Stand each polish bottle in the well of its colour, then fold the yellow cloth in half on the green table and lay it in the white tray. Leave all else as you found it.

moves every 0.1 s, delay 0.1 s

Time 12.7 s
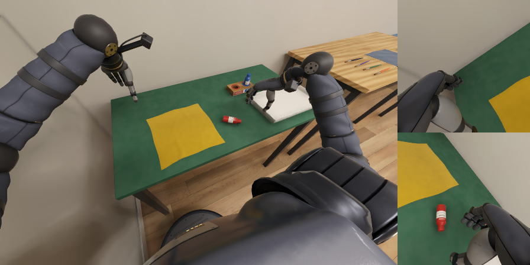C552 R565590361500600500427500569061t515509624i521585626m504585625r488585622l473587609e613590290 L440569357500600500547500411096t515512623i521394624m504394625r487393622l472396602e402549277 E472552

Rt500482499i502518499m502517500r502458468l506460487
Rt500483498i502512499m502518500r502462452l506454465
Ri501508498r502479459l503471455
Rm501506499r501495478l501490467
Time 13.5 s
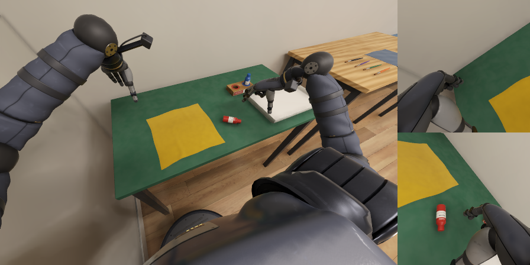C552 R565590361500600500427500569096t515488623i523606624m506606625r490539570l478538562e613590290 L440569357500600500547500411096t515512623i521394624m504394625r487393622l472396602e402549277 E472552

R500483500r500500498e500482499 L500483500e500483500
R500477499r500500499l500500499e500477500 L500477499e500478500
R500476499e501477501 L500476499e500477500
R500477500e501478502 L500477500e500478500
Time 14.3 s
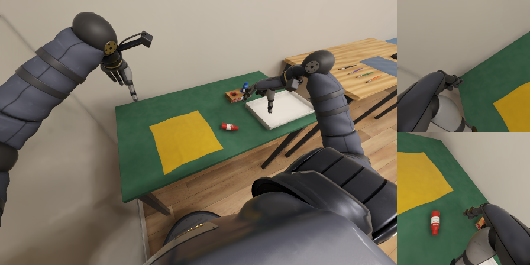C552 R565590361500600500427500569096t515488623i523606624m506606625r490540567l479539560e613590290 L440568357500600500547500411096t515512623i521394624m504394625r487393622l472396602e402549277 E472552

hold
hold
hold
R499500500500502502500t500508501i500492501m500491500
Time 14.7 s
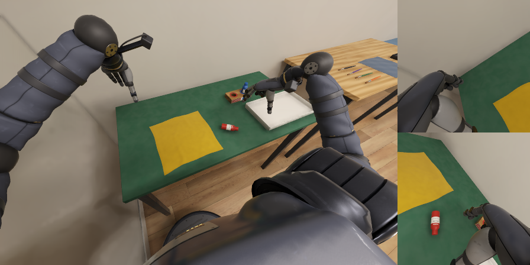C552 R565591361500600500427500569096t515488623i523606624m506606625r490540567l479539560e613590290 L440569357500600500547500411096t515512623i521394624m504394625r487393622l472396602e402549277 E472552

R498502500499504504500t500512501i500488501m500488500
R497504501498507507500t500511501i500487500m500488500
R497506502498510510500t500511500i500489499m500488500e486521495
R497507502498511511500i500488500m500488500e458544505
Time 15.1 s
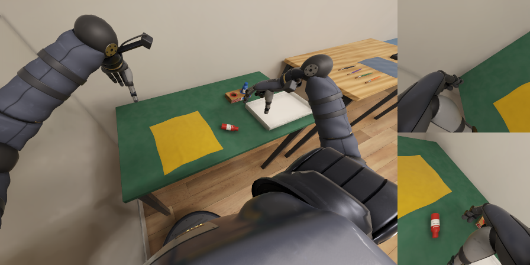C552 R564591361494600499432497573082t515498624i523594625m506595625r490540567l479539560e612592289 L440569357500600500547500411096t515512623i521394624m504394625r487393622l472396602e402549277 E472552

R496507501498512512500t500505500i500494500m500489500e437553514
R494507502497512512500t500506500i500494500m500495500e434543515
R494507501497512512500t500499500i500498500m500499500e440531512
R495507501497512512500t501506500i500494500m500497500r500500498l500500499e445523509
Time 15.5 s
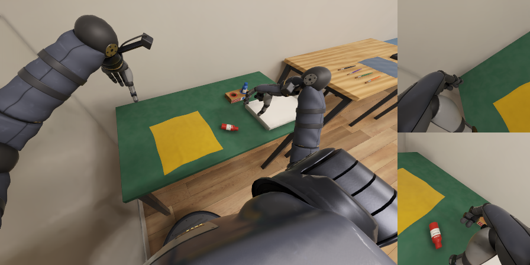C552 R562595362475597499448488584062t515506624i523583625m506583625r490540567l479539560e589612293 L440569357500600500547500411096t515512623i521394624m504394625r487393622l472396602e402549277 E472552

R495508501497513511500t500504500i500499500m500499500r500500499l501500500e449517507
R495508501497513511500m500499500l501500500e451512506
R495508500498512512500t500502500i501500500m500499500e453508505
R495507501498512512500t500502500i500501500m500500501r500500501e456505504
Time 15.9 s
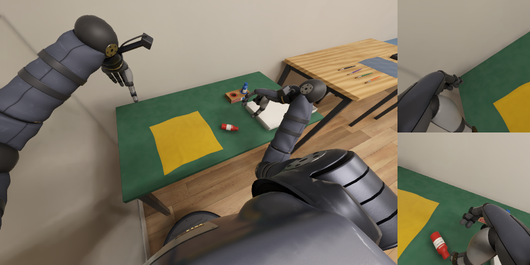C552 R559598362457590501468484593055t515511624i523580625m506581625r490540566l479539559e565620296 L440569357500600500547500411096t515512623i521394624m504394625r487393622l472396602e402549277 E472552

R495508501497512511500m500500501e458502503
R495508500497512511500i500501500m500501500e459499502
R495508500497512512500m500500499e460497502
R495508501497512512500e462495502
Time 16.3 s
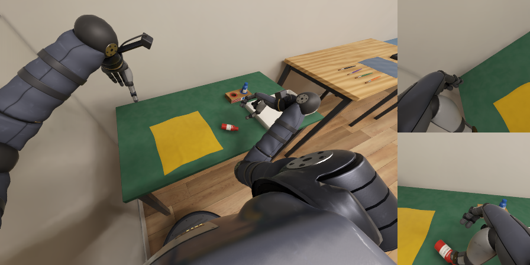C552 R556601363442581508489483598054t515512624i523581625m506581626r490540566l479539560e546621298 L440569357500600500547500411096t515512623i521394624m504394625r487393622l472396602e402549277 E472552

R495508501498512512500e463493501
R495508500498512511500e463492500
R495511500497512511500e466492498
R495522500497510510500e475499486
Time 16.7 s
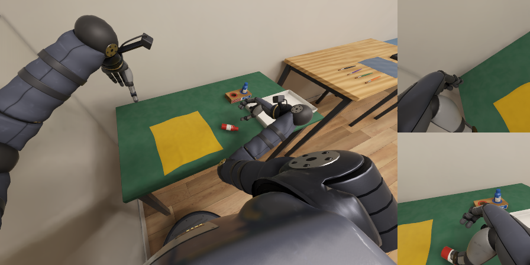C552 R553604364430569517510486599054t515512624i524581625m506581625r490540566l479539560e529618298 L440569357500600500547500411096t515512623i521394624m504394625r487393622l472396602e402549277 E472552

R496532500498508507500e486507474
R498530500499505504500e496510474
R500521499e503509481
R500510499e504505490
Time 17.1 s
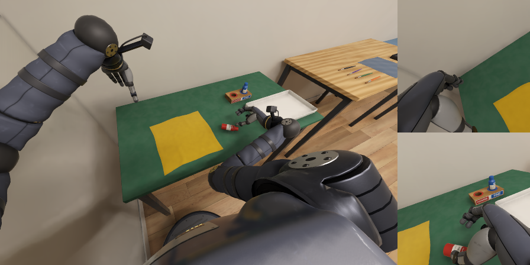C552 R551615364425561524524492597054t515512624i524581625m506581625r490540566l479539560e522620290 L440569357500600500547500411096t515512623i521394624m504394625r487393622l472396602e402549277 E472552

R500503500
hold
hold
hold
Re490492511
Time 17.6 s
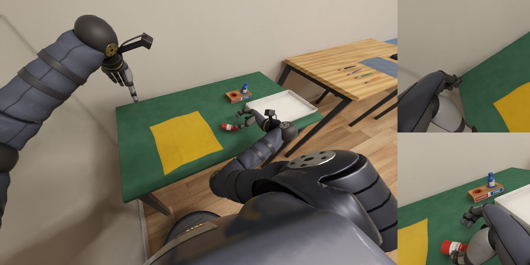C552 R551618364425561524524491597054t515512624i524581625m506581625r490540566l479539560e523621287 L440569357500600500547500411096t515512623i521394624m504394625r487393622l472396602e402549277 E472552

Re481483522
Re479479526
Re482478526
Re484477526
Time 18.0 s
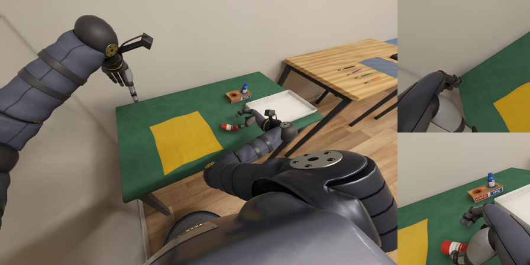C552 R551618364425561524524491597054t515512624i524581625m506581625r490540566l479539560e516615295 L440569357500600500547500411096t515512623i521394624m504394625r487393622l472396602e402549277 E472552

Re486476525
Re488477522
R497504501
R494510501
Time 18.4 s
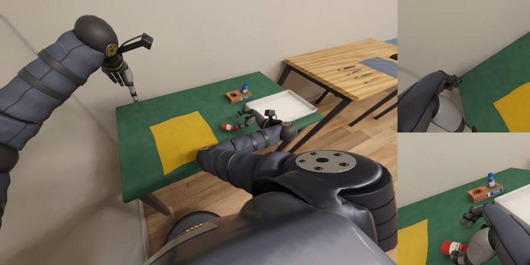C552 R551618364425561524524491597054t515512624i524581625m506581625r490540566l479539560e510605306 L440569357500600500547500411096t515512623i521394624m504394625r487393622l472396602e402549277 E472552

R493517501
R493520501500500499500e493501493
R495520501e495500495
R498519501e498502496
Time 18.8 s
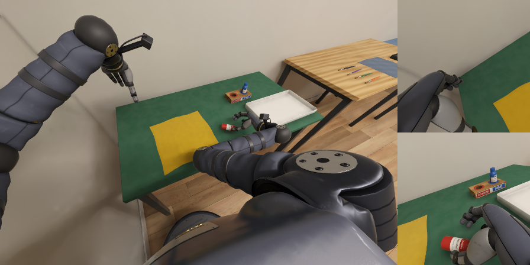C552 R548625365425562524524491597054t515512624i524581625m506581625r490540566l479539560e507605304 L440569357500600500547500411096t515512623i521394624m504394625r487393622l472396602e402549277 E472552

R500517500e500501498
R500513500e499499501
R500507500e499498502
hold
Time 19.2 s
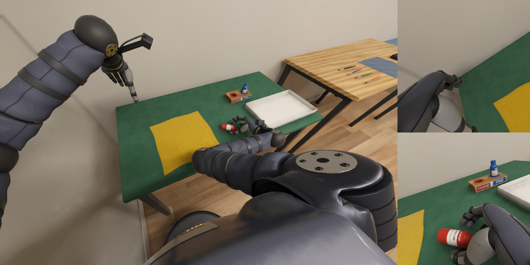C552 R548632365425562524524491597054t515512624i524581625m506581625r490540566l479539560e507605303 L440569357500600500547500411096t515512623i521394624m504394625r487393622l472396602e402549277 E472552

hold
Rt500503500i500497500m500497500
Rt500505500i500495500m500495500
Ri500495500
Rt500504500i500495500m500495500
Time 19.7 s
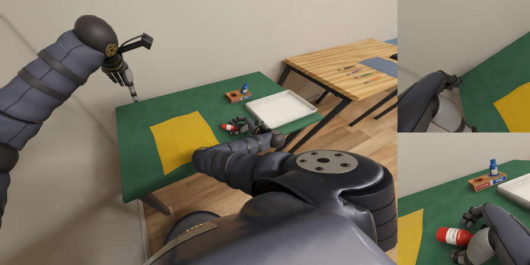C552 R548633365425562524524491597050t515514624i524579625m506579625r490540566l479539560e507605303 L440569357500600500547500411096t515512623i521394624m504394625r487393622l472396602e402549277 E472552

Rt500504500i500495500m500496500
Rt500504500i500495500m500496500
Rt500504500i500496500m500496500
Rt500504500i500496500m500496500
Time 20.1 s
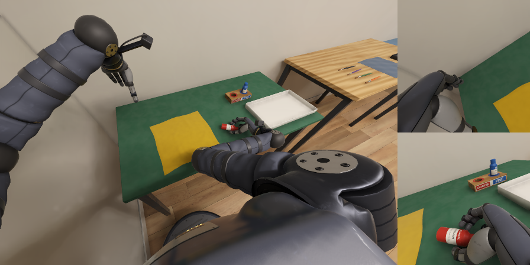C552 R548633365425562524524491597039t515519624i524573625m506573625r490540566l479539560e507605303 L440569357500600500547500411096t515512623i521394624m504394625r487393622l472396602e402549277 E472552

Rt500504500i500496500m500496500
Rt500504500i500496500m500496500
Rt500505500i500496500m500496500
Rt500505500i500496500m500496500
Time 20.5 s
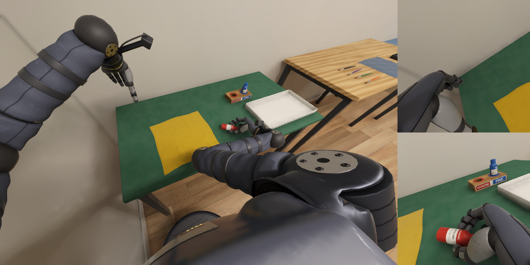C552 R548633365425562524524491597030t515524625i524568625m506569625r490540566l479539560e507605303 L440569357500600500547500411096t515512623i521394624m504394625r487393622l472396602e402549277 E472552

Rt499500500i500498500m500501500
Rt500508498i499497499m500497499r500500499l500500499
Rt501516495i499494498m500493497r500500497l500500498
Rt502523493i499491497m500489496l500500497
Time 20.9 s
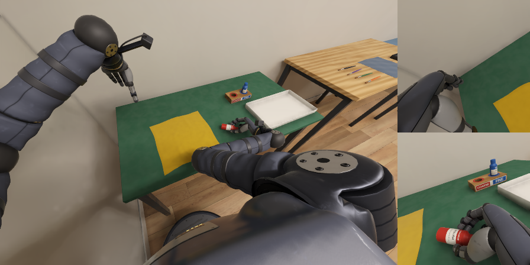C552 R548633365425562524524491597027t515525625i524566625m506568625r490540566l479539559e507605303 L440569357500600500547500411096t515512623i521394624m504394625r487393622l472396602e402549277 E472552

Rt502521494i499490497r500500497
Ri499489497m499489496r500500497l501500497
Rr500500497
Rr500500497l501501498
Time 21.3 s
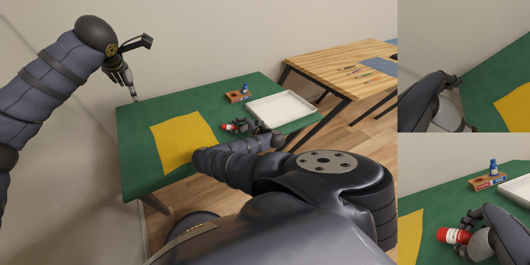C552 R548633365425562524524491597024t515527624i524565625m506567625r490540562l479539556e507605303 L440569357500600500547500411096t515512623i521394624m504394625r487393622l472396602e402549277 E472552

Ri498490497r500500497l500500498
R500499500
R500493500r500501497l500500498e498494506
R500483500e496486514
R500470500
